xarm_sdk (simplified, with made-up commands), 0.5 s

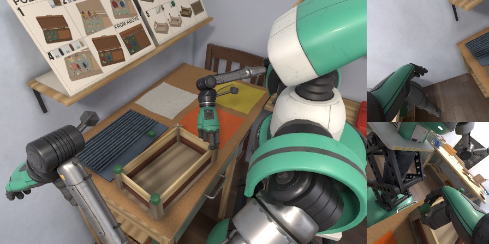R 263 -145 911, -9 5 -100, -34 94 7, 32, tips 15 24 124, 24 71 125, 6 70 125, -10 41 60, -22 40 55. L 522 322 1111, 0 0 -100, -100 0 0, 96, tips 15 12 123, 21 -106 124, 4 -106 125, -13 -107 122, -28 -104 102. Base. Camera 146 525 1585, 25 -72 -65, -94 -33 0
right.set_servo_cartesian([263.3, -145.4, 910.7, 175.8, -3.7, -160.0])
right.set_gripper_position(281)
right.move_thumb(14.6, 23.5, 124.1)
right.move_index(23.7, 70.8, 125.0)
right.move_middle(6.5, 69.6, 124.8)
right.move_ring(-10.0, 41.4, 60.1)
right.move_little(-21.7, 39.8, 54.6)
left.set_servo_cartesian([521.7, 321.6, 1111.0, -179.9, 0.1, -90.1])
left.set_gripper_position(850)
left.move_thumb(15.0, 12.0, 123.1)
left.move_index(21.1, -105.7, 124.2)
left.move_middle(4.0, -106.2, 125.3)
left.move_ring(-12.6, -106.9, 121.5)
left.move_little(-28.2, -104.4, 102.2)
base.move(0.0, 0.0, 0.0)

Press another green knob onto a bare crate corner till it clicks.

right.set_servo_cartesian([262.2, -146.9, 914.7, 178.3, -1.6, -160.1])
right.move_thumb(14.7, 23.8, 124.2)
right.move_index(23.6, 71.0, 124.9)
right.move_ring(-9.9, 39.8, 66.1)
right.move_little(-20.9, 39.5, 59.6)
left.set_servo_cartesian([521.8, 321.6, 1111.0, -179.9, 0.1, -90.1])
base.move(0.2, -0.1, 0.0)
